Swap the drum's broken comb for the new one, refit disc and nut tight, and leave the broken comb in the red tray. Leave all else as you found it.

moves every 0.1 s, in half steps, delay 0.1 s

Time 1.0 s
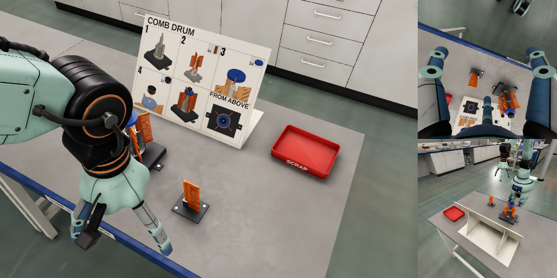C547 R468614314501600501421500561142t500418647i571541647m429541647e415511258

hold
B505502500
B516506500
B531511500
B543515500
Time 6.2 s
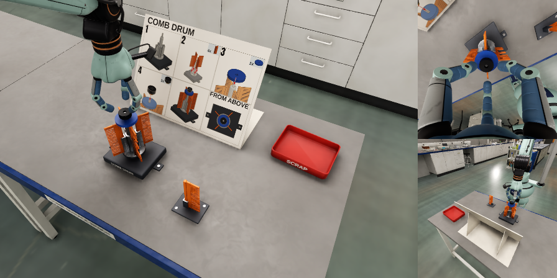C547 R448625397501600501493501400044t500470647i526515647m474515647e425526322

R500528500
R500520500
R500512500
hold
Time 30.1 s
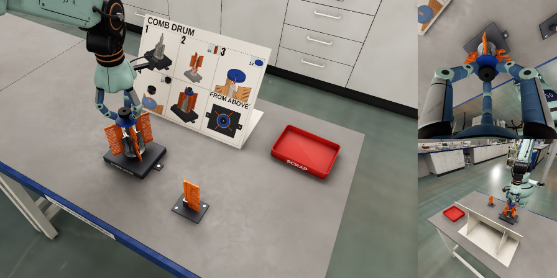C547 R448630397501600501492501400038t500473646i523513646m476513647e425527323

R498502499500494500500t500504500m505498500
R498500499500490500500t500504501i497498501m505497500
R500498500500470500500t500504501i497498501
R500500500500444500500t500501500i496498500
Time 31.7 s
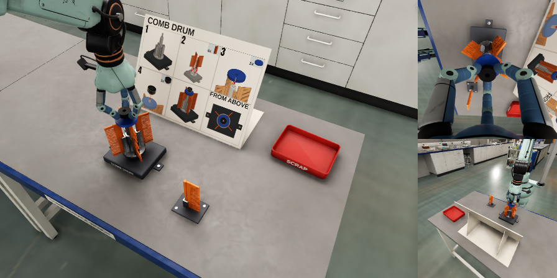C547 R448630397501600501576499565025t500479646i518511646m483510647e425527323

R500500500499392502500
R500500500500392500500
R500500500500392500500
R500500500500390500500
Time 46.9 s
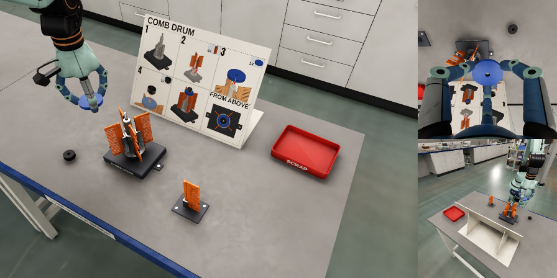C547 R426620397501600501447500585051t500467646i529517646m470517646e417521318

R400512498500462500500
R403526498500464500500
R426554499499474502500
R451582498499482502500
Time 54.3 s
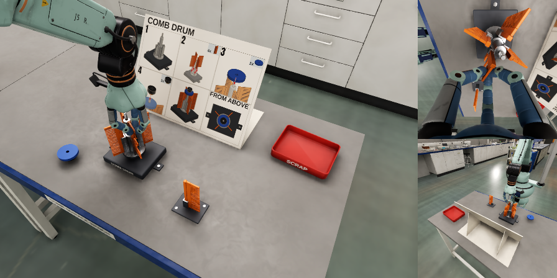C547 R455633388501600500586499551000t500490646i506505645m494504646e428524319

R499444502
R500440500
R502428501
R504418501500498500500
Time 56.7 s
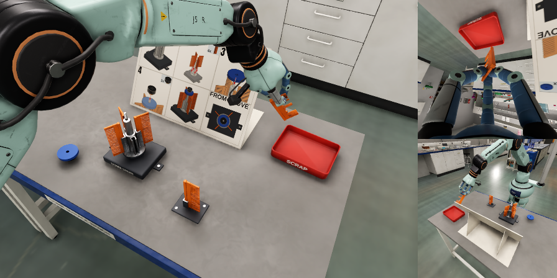C547 R547617397555580522484484597000t500490646i506505645m495505646e455543322

R565566507492482480500
R556570506493484481500
R549574506494486484500
R540564505495488489500
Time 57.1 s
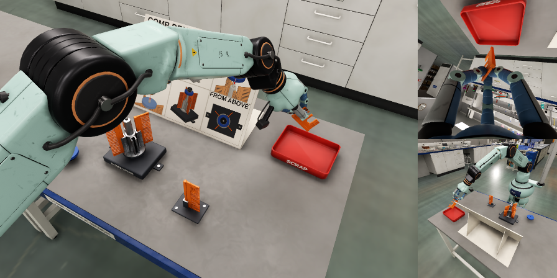C547 R562631398563574525469495595000t500490646i506505645m495505646e463557326

R528546505497492491500
R515524503
R506512502499498497500
R500504500
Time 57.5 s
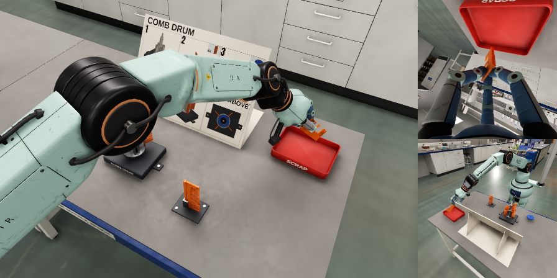C547 R569641399566570526463500593000t500490646i506505645m495505646e467567327

hold
hold
R500512500t500514493i486491491m514490490
R500526500t500512494i489492493m512492492
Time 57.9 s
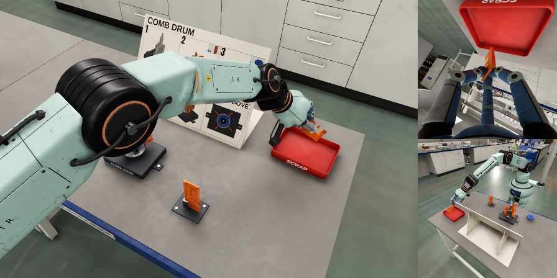C547 R569641399566570527462500593000t500490646i506505645m495505646e467567327

R500536500t500510495i491493494m510493493
R500538500t500509495i492494495m508494494
R496536499t500508496i493495496m508494495
R492528497501500503500m507495495
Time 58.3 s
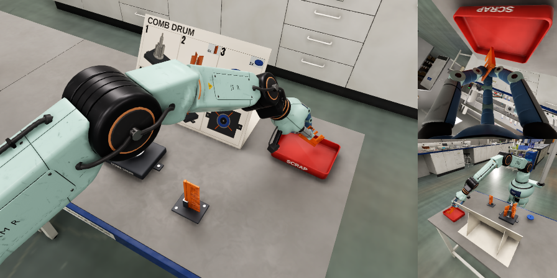C547 R569648399566570526462500593001t500490647i506505645m494505646e468570328

R484524494498500506500i494495496
R480522491496500509500t500507497m506495496
R478526490495500511500i495495497
R483530493495500511500
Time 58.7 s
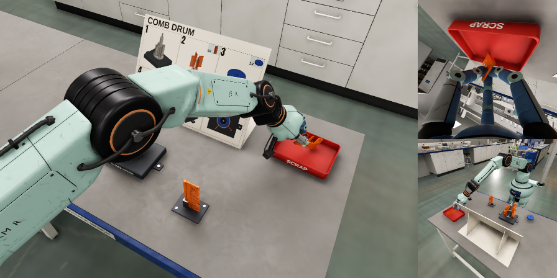C547 R565654398563574525463500593001t500489647i506505645m494505646e468571329

R491532496495500511500i495496497
R496532499495500511500
R502530501496500509500
R506526502498500506500m505496497
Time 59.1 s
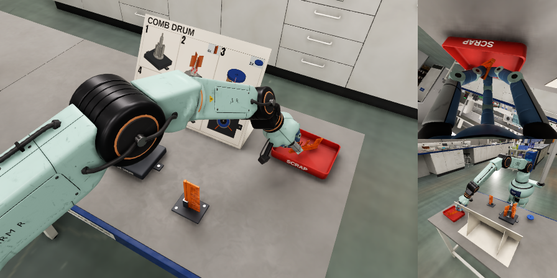C547 R563661397556579523463500593002t500489647i506505646m494505646e470577329

R508520503499500504500
R506518502499500504500
R504512501
hold
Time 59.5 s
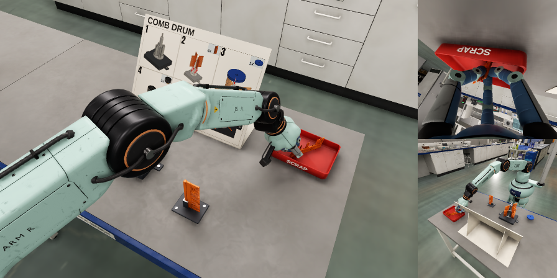C547 R564665397554581522463500593002t500489647i506505646m494505646e471582330

R500502500
hold
Rt500505498i496497498m504497498
R500500500t500502499i499499499m501499499
Rt500499500i501501500m499500500
R500498500t500497500i503502500m497501500
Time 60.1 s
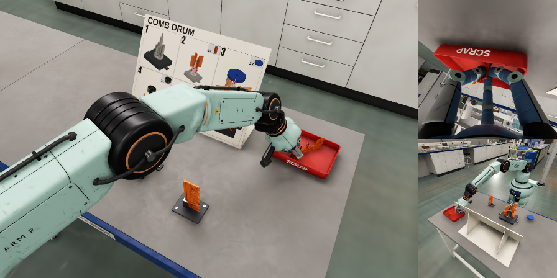C547 R564665397554581522463500593003t500489647i506506646m493505646e471582330

Rt500495500i505502500m496502500
Rt500493499i507503500m493503500
R500494500t500495499m493503500
R497484498i505502501
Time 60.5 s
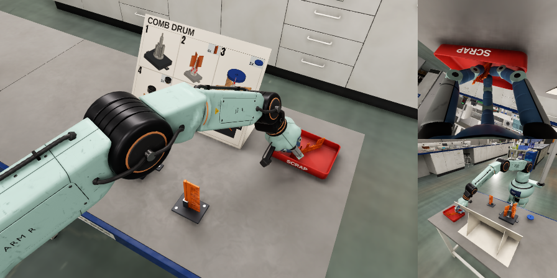C547 R564665397554581522463500593011t500484647i510507646m490507646e471582330

R492470497t500501500
R484450494t500501500
R478432490
R471418485499502502500
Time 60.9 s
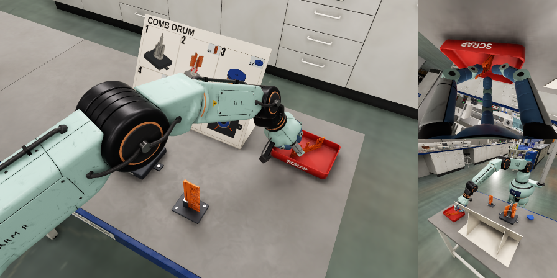C547 R562657397554581522463500593019t500482647i515509646m485509646e468570328

R465420481501506506500
R450426474504512512500
R438434463504518519500
R427444454503524524500
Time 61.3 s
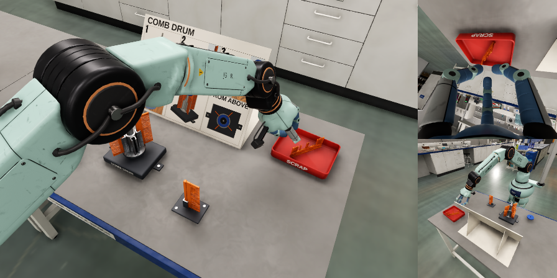C547 R553640391551584521469496595020t500482646i515509647m485509646e462551323

R422454450504526527500
R417464447504530529500
R416476446504532529500
R414486445502532530500
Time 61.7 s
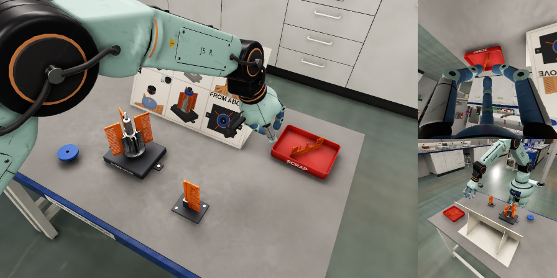C547 R537632382539590516487488598020t500482646i515509647m485509646e455539318

R413492444500534529500
R413496444498534528500
R411500443497536529500
R413500444495536528500
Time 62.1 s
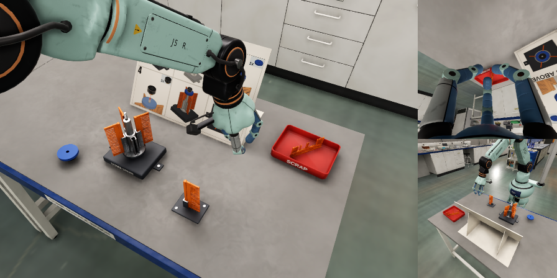C547 R518630370524597510514486598020t500482646i515509647m485509646e448528311

R417502444494534527500
R420508447493532524500
R431516456494528520500
R452522470494520516500
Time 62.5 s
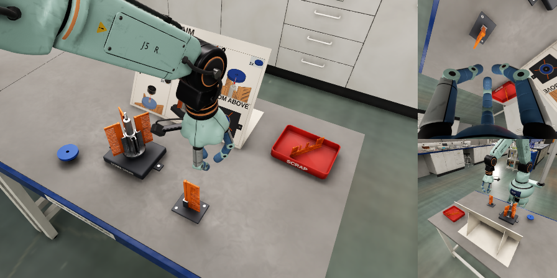C547 R500631358508600503539494592020t500482646i515509647m485509646e442522305

R478524486496510509500
R493518496
hold
hold
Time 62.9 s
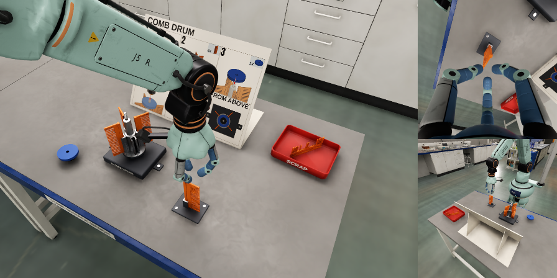C547 R493635354501600500548499587020t500482646i515509647m485509646e441521305

hold
hold
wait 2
R501510498
R503520499
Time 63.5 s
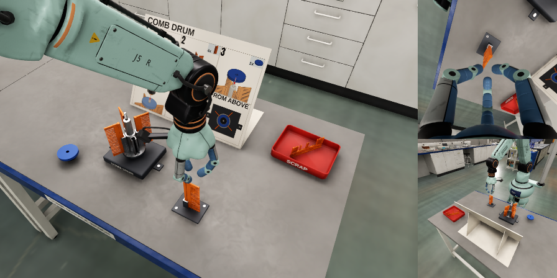C547 R493635354501600500548499588020t500482646i515509647m485509646e442522305

R503532499
R503538499
R500536500
R500532500
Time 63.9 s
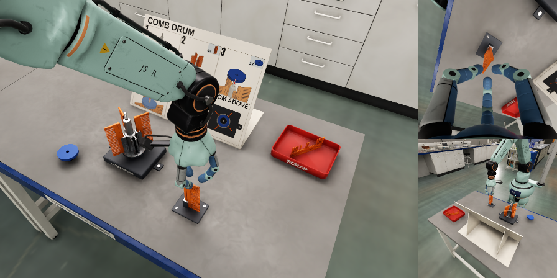C547 R493642353500600500548500588020t500482646i515509647m485509646e444525308

R500524500
R498520499
R500512500
hold
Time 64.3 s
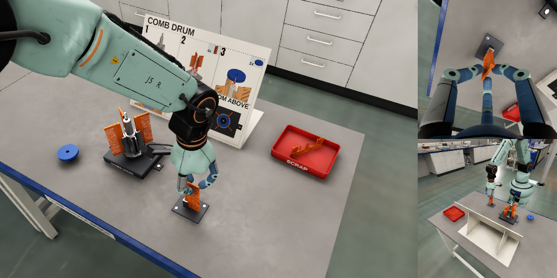C547 R493647353501600500548500588020t500482646i515509647m485509646e446526309

hold
hold
Rt500505500i496497500m503498500
hold
Ri496497500m503498500
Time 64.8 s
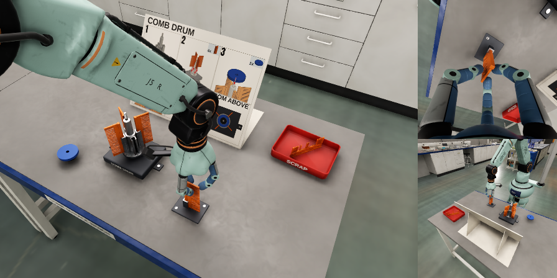C547 R493648353501600500548499588014t500486647i513508647m486508646e446527310

Rt500505500i496497500m504498500
Rt500505500i496497500m504498500
Ri495497500
Rt500499499i500500499m504497500
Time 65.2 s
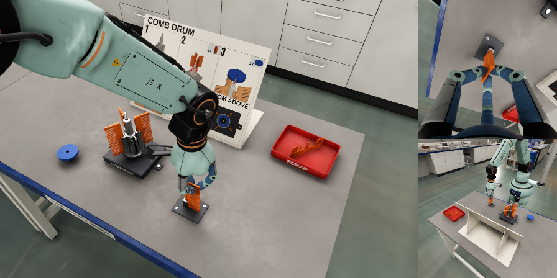C547 R493648353501600500548499588008t500489647i510506647m489507647e446527310

Rt500499499m504497500
Rm505497500
Ri499499499m501499499
Rt500510495i489493494m509494493
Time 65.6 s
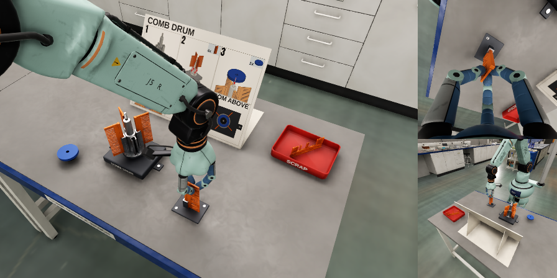C547 R493648353501600500548499588006t500487647i510506646m493505647e446527310

Rt500517491i480488487m518489486
Rt500522487i475485481m523485481
Ri478486483
R500492500i479486484
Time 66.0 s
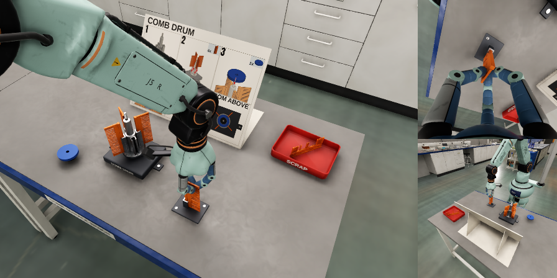C547 R493648353501600500548500588000t500490646i505504645m495504645e446527310

R500478500i478486483m521486483
R500464500
R500454500
R500442500
